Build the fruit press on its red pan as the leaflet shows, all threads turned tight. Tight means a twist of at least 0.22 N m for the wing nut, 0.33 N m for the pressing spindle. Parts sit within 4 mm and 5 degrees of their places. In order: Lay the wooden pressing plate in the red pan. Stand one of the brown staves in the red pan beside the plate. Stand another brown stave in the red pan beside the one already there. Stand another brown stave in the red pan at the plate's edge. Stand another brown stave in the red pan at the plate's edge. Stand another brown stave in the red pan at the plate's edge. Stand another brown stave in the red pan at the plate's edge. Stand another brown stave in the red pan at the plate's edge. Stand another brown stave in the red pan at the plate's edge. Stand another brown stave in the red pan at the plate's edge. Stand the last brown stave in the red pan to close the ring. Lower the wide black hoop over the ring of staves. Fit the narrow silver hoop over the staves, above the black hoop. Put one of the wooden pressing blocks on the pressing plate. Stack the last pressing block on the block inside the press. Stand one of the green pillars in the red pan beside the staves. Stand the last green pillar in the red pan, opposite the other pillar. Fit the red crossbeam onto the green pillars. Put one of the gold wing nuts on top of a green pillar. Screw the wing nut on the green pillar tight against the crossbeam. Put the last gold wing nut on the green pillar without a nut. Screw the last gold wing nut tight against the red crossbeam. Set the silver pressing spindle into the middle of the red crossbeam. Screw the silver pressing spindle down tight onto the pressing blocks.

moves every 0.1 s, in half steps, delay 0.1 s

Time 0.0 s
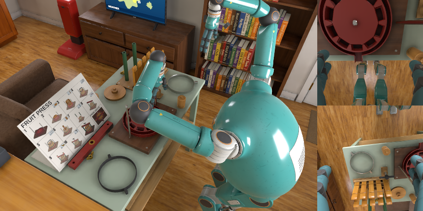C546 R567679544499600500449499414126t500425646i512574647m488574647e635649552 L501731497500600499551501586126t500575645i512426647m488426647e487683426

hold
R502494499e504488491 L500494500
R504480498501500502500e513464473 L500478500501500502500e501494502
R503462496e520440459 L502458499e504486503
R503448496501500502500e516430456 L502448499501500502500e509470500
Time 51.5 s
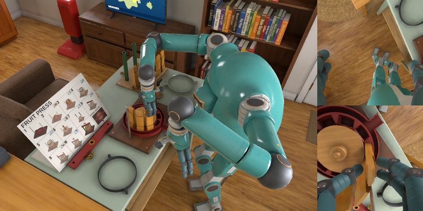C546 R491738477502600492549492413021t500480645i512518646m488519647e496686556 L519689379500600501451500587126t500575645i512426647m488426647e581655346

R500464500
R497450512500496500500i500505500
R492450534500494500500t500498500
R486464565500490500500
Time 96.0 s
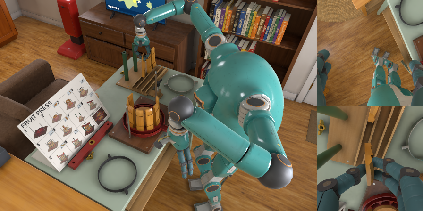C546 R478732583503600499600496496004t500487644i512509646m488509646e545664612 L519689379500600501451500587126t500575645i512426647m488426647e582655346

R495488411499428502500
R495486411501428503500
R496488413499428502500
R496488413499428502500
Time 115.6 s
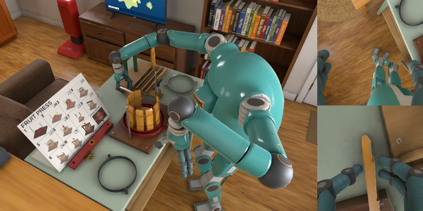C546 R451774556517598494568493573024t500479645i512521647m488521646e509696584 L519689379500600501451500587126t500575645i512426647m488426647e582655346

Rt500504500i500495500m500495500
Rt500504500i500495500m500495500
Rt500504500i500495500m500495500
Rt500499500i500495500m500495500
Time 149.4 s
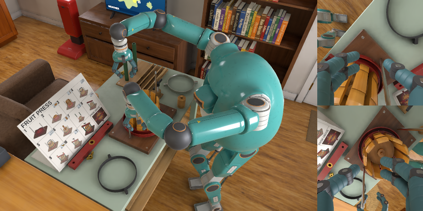C546 R463701503505600501596494527033t500474645i512525647m488524646e501659563 L479736449506600502404506474039t500531646i512475646m488475646e520673389

Lt500488498i500506499m500506499
Lt500499502i500496501m500496501
B505504506
B513512516
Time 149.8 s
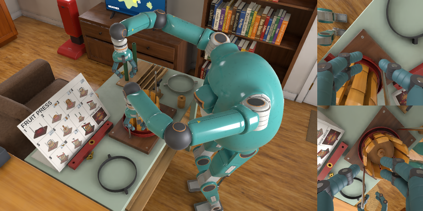C546 R463701503506600501596494527033t500474645i512525647m488524646e501659563 L479737449505600502404506473026t500523644i512480646m488480646e520673389

Lt500501500 B521520526
B528526534
L498502495500500500500 B533531541
B535533544
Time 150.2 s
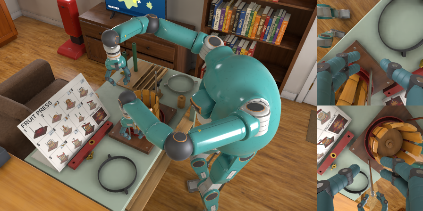C546 R455701485505600501594494533033t500474645i512525647m488524646e489659548 L475737432505600502406506467033t500525646i512476647m488476647e520673375

L500500500 B535532543
B532529539
B526524532
B518518523
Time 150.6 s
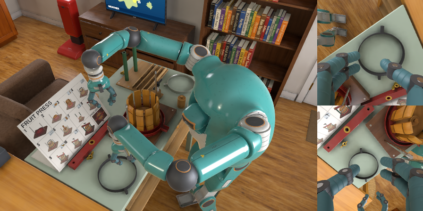C546 R443701450505600503589494545033t500474645i512525647m488524646e469659517 L470737401505600503411505455033t500525645i512476647m488476647e522673350

B509509512
hold
hold
hold
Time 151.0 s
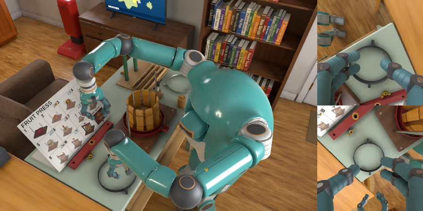C546 R441701437505600503587494549033t500474645i512525647m488524646e463659505 L470737389505600503413506451033t500525645i512476647m488476647e524673341

hold
hold
hold
hold
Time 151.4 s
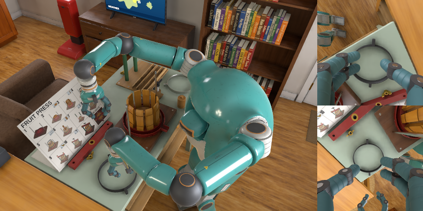C546 R441701438505600503587494549033t500474645i512525647m488524646e463659506 L470737390505600503413505451033t500525645i512476647m488476647e524673341

hold
hold
hold
R500530500 L500524500
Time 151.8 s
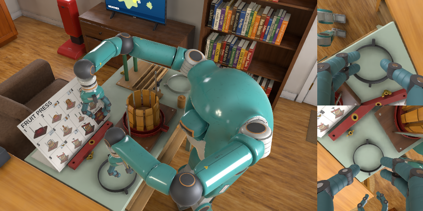C546 R441701439505600503587494549033t500474645i512525647m488524646e463659506 L470737390505600503413505451033t500525645i512476647m488476647e524673341

R500566500 L500552500
R499598502 L497582500
R497614500 L497596500
R499624502 L498604499
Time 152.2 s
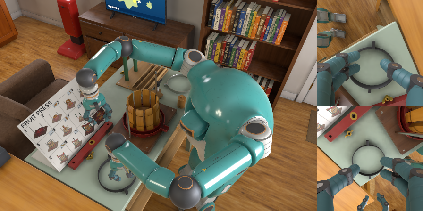C546 R441713439505600503587494549033t500474645i512525647m488524646e462665508 L470747390505600503413505451033t500525645i512476647m488476647e523678342

R500622500 L498600499
R500622500 L500580500
R500626500500502500500 L500558500
R500624500 L498530499
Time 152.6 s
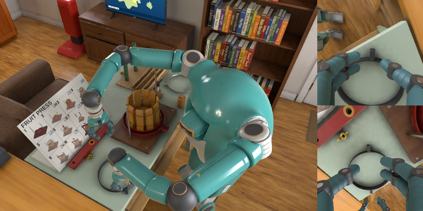C546 R441741439505600503587494549033t500474645i512525647m488524646e461678509 L470768390505600503413506451033t500525645i512476647m488476647e522690343

R499620502
R499598502500500503500
R500572500
R500538500
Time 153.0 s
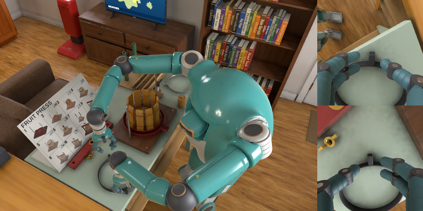C546 R441766439505600503587494549033t500474645i512525647m488524646e461691507 L469772390505600502413505451033t500525645i512476647m488476647e522692344

hold
hold
hold
hold
R503514500t500504500i500495499m500497500 L498516499500502500500t500496500i500504500m500504500
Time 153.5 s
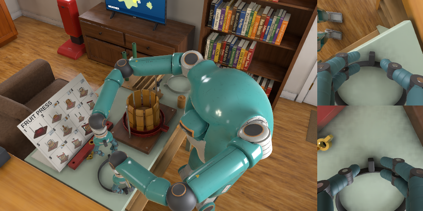C546 R441771439504600503587495549033t500474645i512525647m488524646e461694506 L469772390505600502413505451033t500525645i512476647m488476647e522692344

R506528500500498500500t500505500i500494499m500496500 L498532496t500495500i500505500m500505500
R504536501i500495500m500496500 L498538496t500495500i500505500m500505500
R500530500t500505500i500496500m500496500 L497532497t500495500i500505500m500505500
R500518500t500505500i500496500m500496500 L499520502t500495500i500505500m500505500
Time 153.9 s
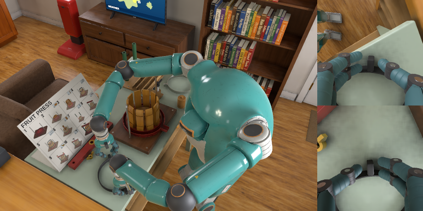C546 R441776439505600503587495549024t500479645i512520646m488521646e462696506 L469777390505600502413505452024t500521645i512480647m488480647e522695345

R500506500i500495500m500496500 Lt500495500i500505500m500505500
Rt500505500i500496500m500496500 L502502501t500495500i500505500m500505500
Rt500504500i500496500m500496500 Lt500495500i500505500m500505500
Rt500504500i500495500m500496500 Lt500495500i500505500m500505500
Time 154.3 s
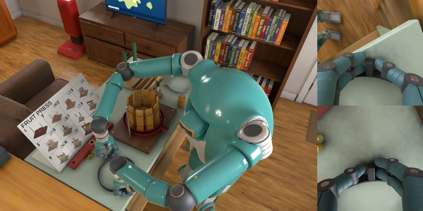C546 R441778439504600503587495549016t500483645i512516646m488517646e462697505 L469779390505600502413505452014t500516645i512485647m488485647e522696345

Rt500504500m500496500 Lt500501500i500505500m500501500
Rt500505500i500495500m500499500 Lt500501500i500505500
Rt500499500i500495500m500501500 Li500505500
Ri500495500 Lt500498499i500501499m500503499
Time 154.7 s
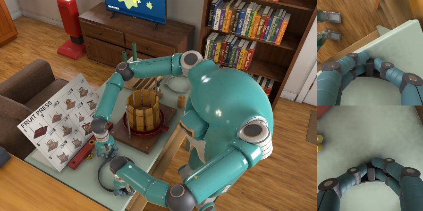C546 R441778439504600503587495550007t500488646i512510647m488514647e462697505 L469779390504600502412505452008t500514645i512491647m488487647e522696345

Rt500502500i500497500m500499500 Lt500494498i500502498m500506498
Rt500506498i500498499m500496499 Lt500490496i500505497m500508497
Rt500508497i500498498m500495498 Lt500490496m500509497
hold
Ri500498499m500495498 L500500500i500502500
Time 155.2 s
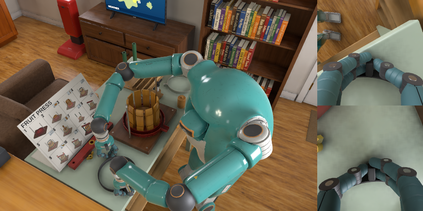C546 R441778439504600503587495550005t500488646i512507646m488514647e462698506 L469780390505600502412505452004t500512645i512494645m488488647e522697345

Rt500506498m500493498 Li500501500m500510496
R500496500t500507497i500498499 L500496500t500490496m500511495
R501474496500498500500t500509496i500497499m500490497 L499474504500498500500t500488495i500503499m500513495
R502444491500496500500t500511495i500496498m500489496e496464499 L498446509500496500500
R499418489500494500500t500512495i500495498m500487495e494450500 L502420510500494500500t500488495m500515494
R498406490498492499500 L504404511502492501500
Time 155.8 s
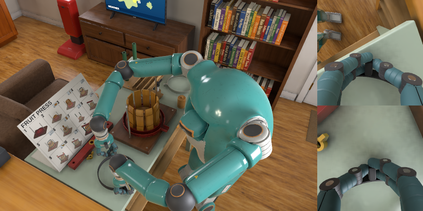C546 R441773438504600503586495551002t500490645i512504645m488515647e461694506 L469774390505600502413505451002t500511645i512496645m488487647e522693345

R499400489498492499500t500512494m500486494 L507398511503490500500
R496398489498492499500 L504396511503490500500
R496398489498490499500 L505396512500492500500
R497400487498490499500 L505396512500492500500
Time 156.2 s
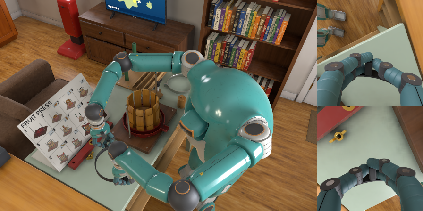C546 R439752438504600503583495556001t500491645i512503644m488515647e460683507 L471754391505600503417506445002t500511645i512496645m488487647e523682341

R499398489498490499500 L504396511502490501500
R499396489498490499500 L505396509502490501500e506440502
R497396487500492500500i500498500m500485494 L507396511502490501500
R496398489500492500500 L505394512502490501500
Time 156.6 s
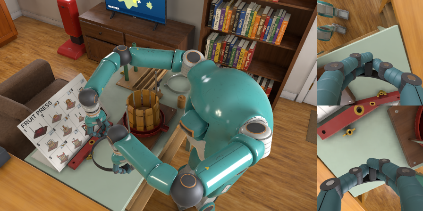C546 R438730436504600504578495562001t500491645i512503644m488515647e461673506 L472732392504600503420505440002t500511645i512496645m488487647e525670341

R498400493498490499500 L506396515501490498500
R501400498498490499500 L507398519501492498500
R509406518498492499500 L513406540502492501500
R516420540500492500500e517444533 L521420559502490501500
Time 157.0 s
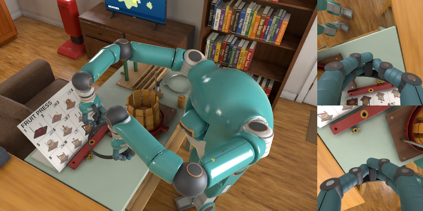C546 R437709436504600504574495567001t500491645i512503645m488515647e462663503 L474710394505600503424506435002t500511645i512496645m488487647e526659343

R522442561500490500500e519450558 L530442583500490500500m500516493
R528464576498490499500e519472574 L535462598500490500500
R530486583500492497500 L536482606502490501500
R531488584500492500500i500499499m500484493 L536488606502490501500
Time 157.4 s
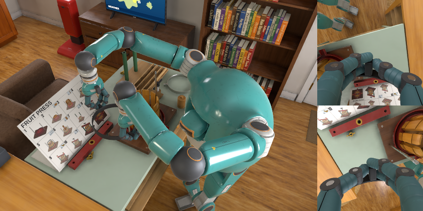C546 R441696449503600504569495572001t500491645i512503645m488515647e466655515 L480698410505600503429505430002t500511645i512496645m488487647e523651351

R533496585500492500500 L537496605503490500500
R531496584500490497500 L536494603502490501500
R531494584500490497500 L536494606502490501500
R531494584498492499500 L536494606503490500500
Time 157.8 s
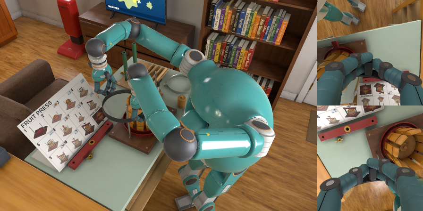C546 R446695468503600505564495576001t500491645i512503645m488515647e472654533 L488696431504600503434505425002t500511645i512496645m488487647e519646363

R533496585500492500500 L536494606503490500500
R533496585501492498500 L536494606502490501500
R533498585500492497500 L536496606502490501500
R531502584498492499500t500512495i500500501m500483493 L535500605503490500500i500501500m500517493
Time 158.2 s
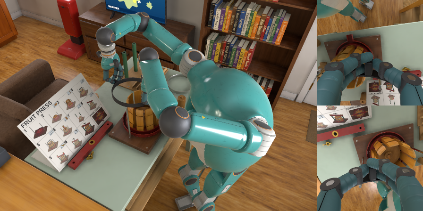C546 R452694487502600505559495581001t500491645i512503645m488515647e483655550 L497696453504600503439505421002t500511645i512496645m488487647e516642380

R530518580500492500500 L533516601503490500500
R527536570501490498500 L531538591502490501500
R520562548501490498500 L520564569502488501500
R511584525500492500500 L511582546502488501500
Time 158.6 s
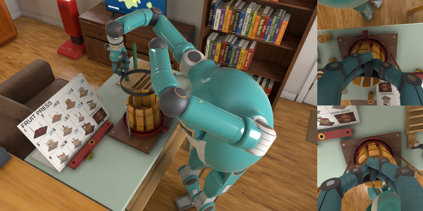C546 R458698504502600505553495585001t500491645i512503645m488515647e497655563 L505700474504600504444505417002t500511645i512496646m488487647e516641399

R505596507500492497500 L505594525502490501500
R501596496500492497500 L501594514502490501500
R501584493500494500500 L498582509503492500500
R502566494500496500500 L498564506502494501500
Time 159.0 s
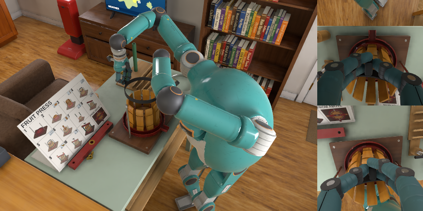C546 R458717507503600505547494588001t500491645i512503645m488515647e501657566 L507719481503600504450505413002t500511645i512496646m488487647e513649406

R504538495 L496536505502496501500
hold
Rm500482492
L496498502502498501500
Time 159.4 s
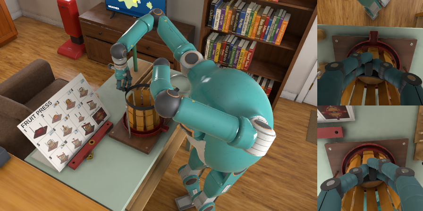C546 R458726507502600505545494589001t500491645i512503645m488515647e499659566 L507728482504600504452505412002t500511645i512496646m488487647e512653407

R504502498
L494498500
R500504497501502496500 L490500499503500500500
R498508496505502494500 L488502498505500497500
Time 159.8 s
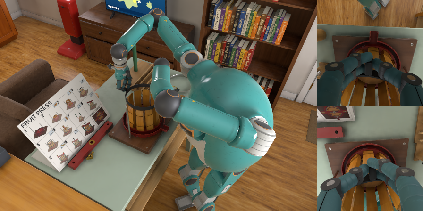C546 R458726507502600505545494589001t500491645i512503645m488515647e499659566 L508728482503600504453505412002t500511645i512496646m488487647e512653407

R497512495506502492500 L487502497508500494500
R497512495505502494500 L487502497507500495500
R500518497504502495500 L488512498504500498500m500517492
R503528500 L494524500503498500500
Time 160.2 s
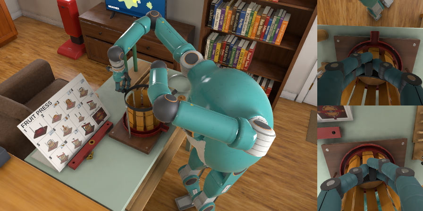C546 R457729506506599509545489588001t500491645i512503645m488515647e495661563 L506729481507599508452511413002t500511645i512496646m488487647e510656404

R504534498i500501500m500482491 L496530502
R504534498 L496532502
R504528498 L494528500
R504522498 L495520503
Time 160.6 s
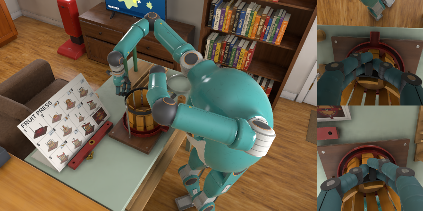C546 R457735507507599510545488588001t500491645i512503645m488515647e493662563 L506736481508599509452512413002t500511645i512496646m488488647e509659404

R504518498 L496516502
R504516498 L494514500
R503510497
hold
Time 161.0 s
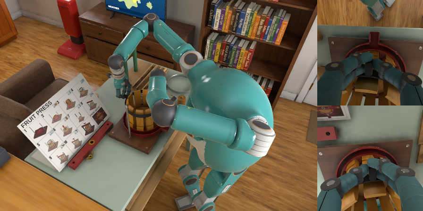C546 R457739507507599510545488588001t500491645i512503645m488515647e493664563 L506740480508599509453512413002t500511645i512496646m488488647e509661404

R504500498 L495498503
hold
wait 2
R504502498 L496500502
R504514498 L496512502i500499500m500518492
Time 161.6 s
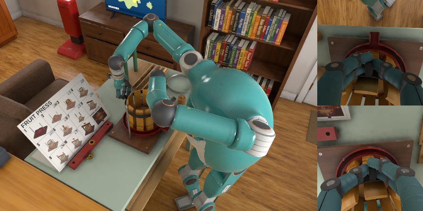C546 R457740506506599510545488588001t500491645i512503645m488515647e492664562 L506740481508599509453512413002t500511645i512496646m488488647e509662404

R504530498 L496528502
R503540500 L493536502
R503542500e491506495 L493538502
R504542498 L496540502
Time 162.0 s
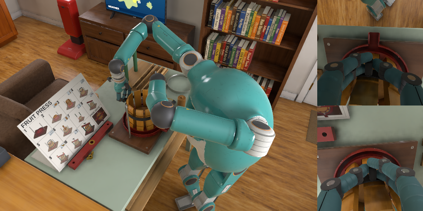C546 R457746507507599510545488588001t500491645i512503645m488515646e491666562 L506747481508599509452512413002t500511645i512496645m488488647e508664405

R505540497 L496540502
R504536498 L494534500
R504530498498502499500 L493526502
R504524498 L493520502
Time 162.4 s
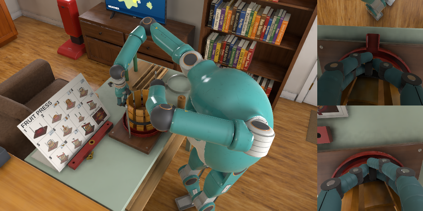C546 R457754506507599510545488588001t500491645i512503645m488515646e489668561 L506755480508599509452512413002t500511645i512496645m488488647e508669406

R504516498 L495516503
R504510498 L496508502
hold
hold
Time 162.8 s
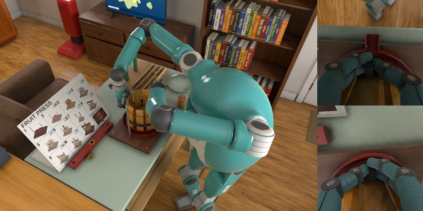C546 R457757506507599509545488588001t500491645i512503645m488515647e488669560 L506758481508599509452512413002t500511645i512496645m488488647e508671407

hold
R500500500t500507497m500489496 L498498499t500493497m500511495
R496500502t500501500m500499500 L501498498t500499500m500501500
Rt500499500i500501500m500501500 L503498497t500501500i500499500m500499500
R497500503t500497500i500503500m500502500 Lt500503500i500497500m500498500
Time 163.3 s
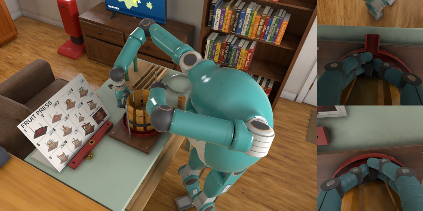C546 R457757507507599509546488588002t500491645i512504645m488517647e488669560 L506758480507599510453512413004t500512645i512495645m488486648e508671406

Rt500496499i500504500m500503499 Lt500504499i500496500m500497499
Rt500492500i500511501m500506500 Lt500507500i500489500m500494499
Rt500485500i500518501m500512500 Lt500511500i500483501m500489499
Ri500516501m500509500 Lt500509501i500485501m500492500
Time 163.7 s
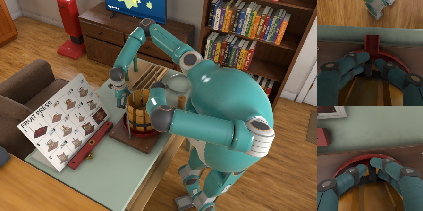C546 R456757507507599509546488588014t500484645i512511646m488521647e488669560 L506758480507599510453512413016t500518645i512488645m488481647e508671406

Rt500492500i500511501m500503500
Lt500503500m500499500
R500484500i500503500m500498500 L500488500
R500458500 L500462500500502500500t500501500i500499500
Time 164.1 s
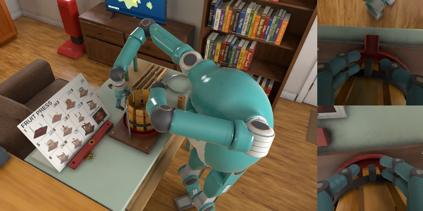C546 R456757507507599509546488588034t500474645i512524647m488527647e488669560 L506757480507599509453512413032t500525645i512476646m488475647e508671406

R500426497 L499438486500506500500
R500396494 L494424461499512502500
R497388476500504500500 L490426431500518503500
R488398446500510500500 L485440406500520503500
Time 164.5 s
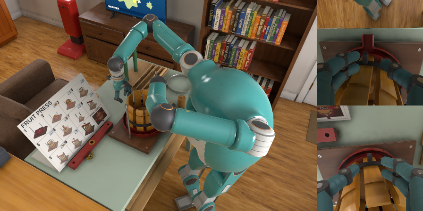C546 R456739506507599509546489588035t500473645i512525646m488526647e492664562 L505743474507599509447511416033t500526645i512476646m488475647e508664401

R480422415500518500500e446494449 L482456391499518502500
R474442394500526503500 L480460387499518502500
R473454386500530503500 L482460388499520502500
R473458383499530502500 L483462389497520500500
